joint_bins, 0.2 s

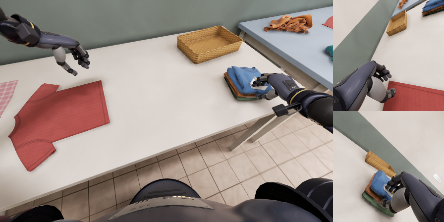R joints 114 110 -124 132 -152 29 -127, 463 -403 71, 51 1 -86, 86 5 51, 28, tips 15 25 124, 21 69 125, 4 69 125, -13 69 122, -28 71 109. L joints 99 66 -83 106 94 -67 7, 538 264 162, 0 0 -100, -82 57 0, 30, tips 15 -24 124, 21 -69 125, 4 -69 125, -13 -69 122, -28 -72 109. Torso joints 558. Base. Head -5 55. Camera 122 -6 458, 57 -5 -82, -9 -100 0

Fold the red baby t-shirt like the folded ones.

115 127 154 132 162 143 110 76 128 128 128 128 128 128 128 128 128 128 128 128 128 128 128 128 128 128 128 128 128 128 82 128 128 128 128 128 128 128 128 128 128 128 128 128 128 128 128 128 128 128 128 128
